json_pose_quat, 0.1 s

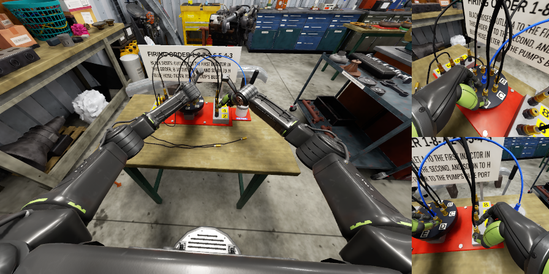R 706 -35 130, 18 59 -79, 94 -35 -4, 14, tips 15 26 124, 15 67 125, 6 44 72, -10 40 63, -22 40 58. L 742 113 130, 52 -32 -79, -50 -86 2, 14, tips 15 -27 124, 15 -67 125, 6 -45 71, -10 -40 65, -22 -39 59. Base. Head 3 49. Camera 103 4 571, 65 4 -76, 6 -100 0
{"right": {"position": [0.706, -0.035, 0.130], "rotation": [0.202, -0.779, -0.535, -0.257], "gripper": 0.014, "thumb": [0.015, 0.026, 0.124], "index": [0.015, 0.067, 0.125], "middle": [0.006, 0.044, 0.072], "ring": [-0.010, 0.040, 0.063], "little": [-0.022, 0.040, 0.058]}, "left": {"position": [0.742, 0.113, 0.130], "rotation": [0.092, 0.914, -0.245, 0.310], "gripper": 0.014, "thumb": [0.015, -0.027, 0.124], "index": [0.015, -0.067, 0.125], "middle": [0.006, -0.045, 0.071], "ring": [-0.010, -0.040, 0.065], "little": [-0.022, -0.039, 0.059]}, "base": [0.000, 0.000, 0.000], "head": [0.056, 0.861]}

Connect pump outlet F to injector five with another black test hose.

{"right": {"position": [0.699, -0.051, 0.134], "rotation": [0.201, -0.778, -0.538, -0.255], "gripper": 0.015, "index": [0.015, 0.066, 0.125], "middle": [0.006, 0.044, 0.073], "ring": [-0.010, 0.040, 0.064], "little": [-0.021, 0.039, 0.059]}, "left": {"position": [0.722, 0.127, 0.134], "rotation": [0.087, 0.914, -0.249, 0.307], "gripper": 0.015, "thumb": [0.015, -0.026, 0.124], "index": [0.014, -0.067, 0.125], "middle": [0.006, -0.044, 0.073], "little": [-0.021, -0.039, 0.060]}, "head": [0.053, 0.861]}
